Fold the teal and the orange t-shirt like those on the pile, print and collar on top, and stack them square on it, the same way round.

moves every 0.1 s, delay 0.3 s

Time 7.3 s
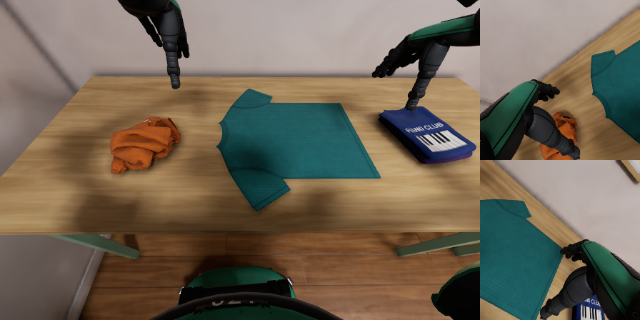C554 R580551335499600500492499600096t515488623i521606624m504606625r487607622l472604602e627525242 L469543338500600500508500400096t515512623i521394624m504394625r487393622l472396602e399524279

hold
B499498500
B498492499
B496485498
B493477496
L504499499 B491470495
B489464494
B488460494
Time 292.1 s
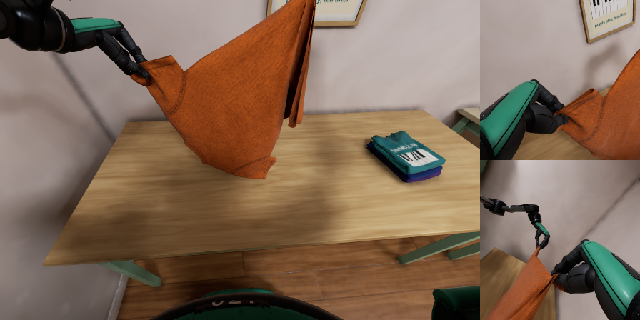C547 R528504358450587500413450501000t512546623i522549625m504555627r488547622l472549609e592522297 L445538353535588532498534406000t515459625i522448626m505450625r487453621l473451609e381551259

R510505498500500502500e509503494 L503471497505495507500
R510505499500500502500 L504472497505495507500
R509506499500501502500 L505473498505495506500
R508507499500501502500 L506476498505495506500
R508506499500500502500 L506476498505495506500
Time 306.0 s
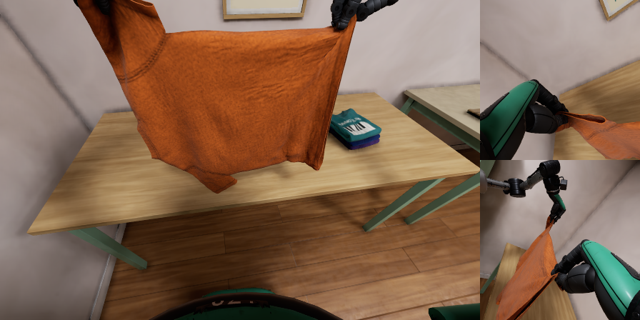C547 R538513332451587509415450516000t512546623i522550626m504555627r488547622l472549609e619532269 L448509336489596524541527413000t515459625i522448626m505450625r487453621l473451609e394509273

R501516504 L501515504
R501516505 L500516505501500500500
R500517506500501500500 L500518506501501501500
R500518507 L500518507
R501518509500501500500 L501518509501501500500
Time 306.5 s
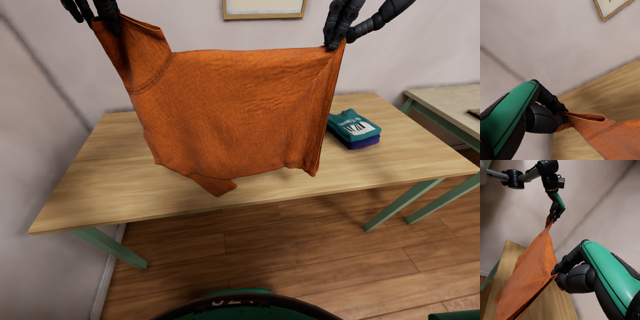C547 R538521333451587510415450517000t512546623i522550626m504555627r488547622l472549609e621533266 L448516338489596526538528412000t515459625i522448626m505450625r487453621l473451609e391509270

R501518511 L501518511502501500500
R501519515500501500500 L501520515
R501521520 L501520520502500501500
R502521524500502500500 L501521524502501501500e502506505
R502521525 L501521525
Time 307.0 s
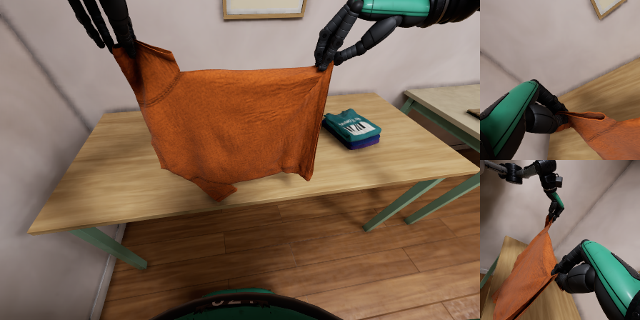C547 R539530338451587510415450518000t512546623i522550626m504555627r488547622l472549609e621536266 L448526343488595528536531412000t515459625i522448626m505450625r487453621l473451609e390514271

R502520524 L502520525501501500500
R501521523500501500500 L502521524502501501500
R501521524 L501521523
R501521524500502499500e491504513 L501521523502501500500
R502521523 L501521524503501500500
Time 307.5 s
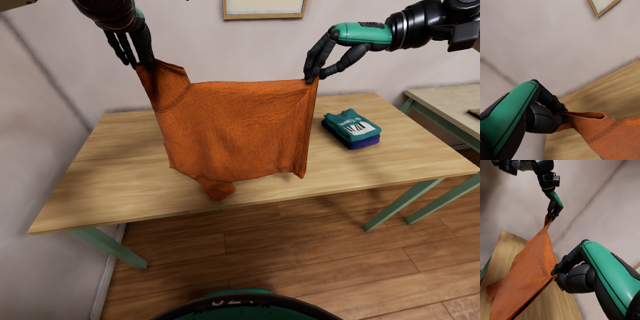C547 R539541349451586511416450519000t512546623i522550626m504555627r488547622l472549609e617540272 L449536354488595530535533412000t515459625i522448626m505450625r487453621l473451609e392518274

R502520523 L501521524
R501521523500501500500 L502520524502501500500
R502520523 L502520523502501500500
R502519522501502500500 L502520522502501501500
R501519521 L501519522502501501500
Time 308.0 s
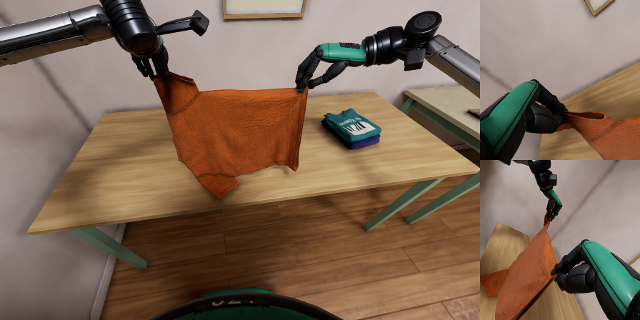C547 R540553363452587512416450521000t512546623i522550626m504555627r488547622l472549609e612543279 L449549368487593533533536413000t515459625i522448626m505450625r487453621l473451609e395523279

R501519521500501500500 L501518521502501500500
R501518520500501500500 L501518520502501500500
R501517519 L501517520
R502516518 L501517519
R502515518500501500500 L502515518502501500500
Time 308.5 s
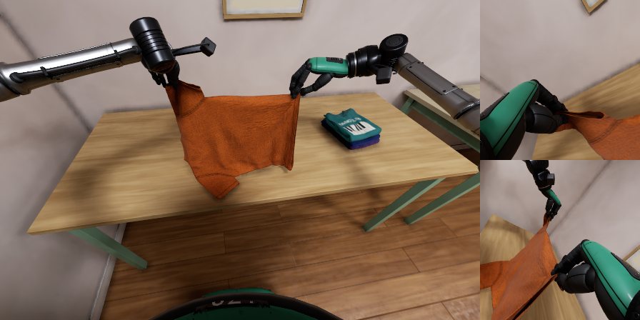C547 R540564376452587513416450523000t512546623i522550626m504555627r488547622l472549609e604547287 L450560381487592536531539413000t515459625i522448626m505450625r487453621l473451609e400529284

R502514517 L503514517
R502513515 L502513515502501501500
R503511514500501499500 L502512514e510503505
R502510512500502499500 L502511513e510502505
R502509510 L502509511501500500500
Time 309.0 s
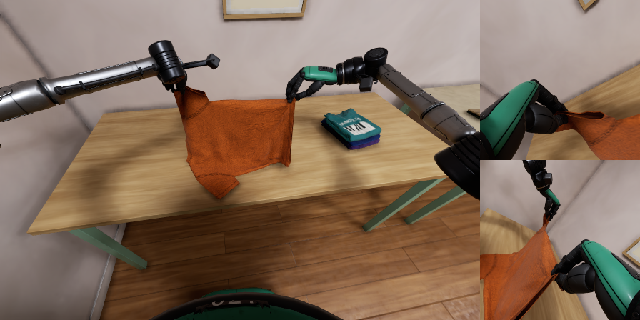C547 R541573386452586513417450523000t512546623i522550626m504555627r488547622l472549609e593549294 L451569391487591538530540414000t515459625i522448626m505450625r487453621l473451609e406533288

R501507506 L501506505
L500500502
R500499500 L500499500
hold
hold
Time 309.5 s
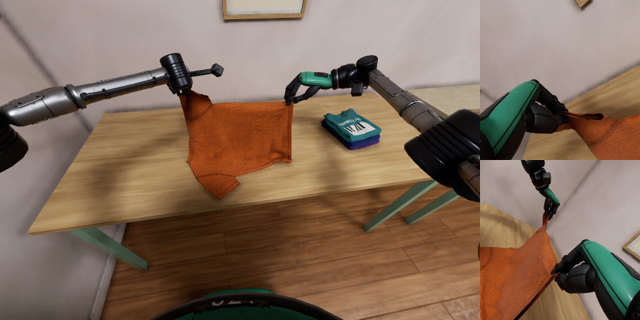C547 R542578392452587514417450525000t512546623i522550626m504555627r488547622l472549609e584548300 L452575398486591540529542414000t515459625i522448626m505450625r487453621l473451609e411536291

hold
hold
hold
hold
hold
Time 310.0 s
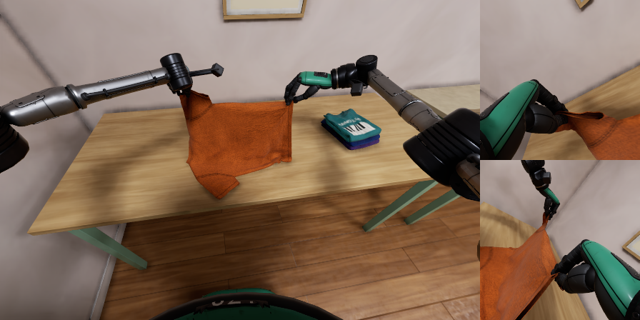C547 R542578392453587514417450525000t512546623i522550626m504555627r488547622l472549609e584548300 L452575398487591540529542414000t515459625i522448626m505450625r487453621l473451609e411536291

hold
hold
hold
hold
hold
